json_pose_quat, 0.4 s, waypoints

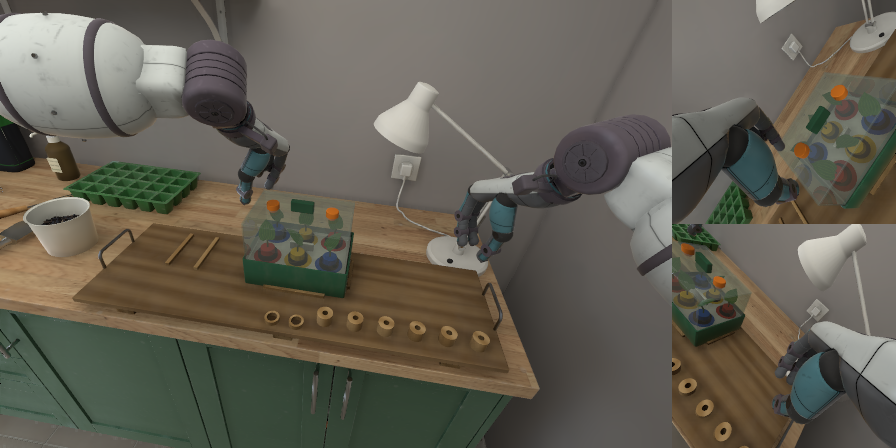R 673 -415 1143, -1 0 -100, 94 34 -1, 25, tips 21 35 153, 34 81 155, 9 81 155. L 734 15 1163, 9 25 -97, -94 35 0, 32, tips 21 -22 153, 22 -95 155, 8 -54 93. Base. Camera 171 -193 1488, 82 6 -56, 13 -99 8
{"right": {"position": [0.673, -0.415, 1.143], "rotation": [0.003, -0.573, -0.819, 0.001], "gripper": 0.025, "thumb": [0.021, 0.035, 0.153], "index": [0.034, 0.081, 0.155], "middle": [0.009, 0.081, 0.155]}, "left": {"position": [0.734, 0.015, 1.163], "rotation": [0.108, -0.566, 0.814, 0.076], "gripper": 0.032, "thumb": [0.021, -0.022, 0.153], "index": [0.022, -0.095, 0.155], "middle": [0.008, -0.054, 0.093]}, "base": [0.000, 0.000, 0.000]}

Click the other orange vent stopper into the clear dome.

{"right": {"position": [0.672, -0.412, 1.144], "rotation": [0.002, -0.574, -0.819, 0.003], "thumb": [0.021, 0.034, 0.153]}, "left": {"position": [0.687, 0.092, 1.184], "rotation": [0.109, -0.572, 0.810, 0.075], "gripper": 0.045, "thumb": [0.021, -0.013, 0.153], "index": [0.021, -0.103, 0.155]}}
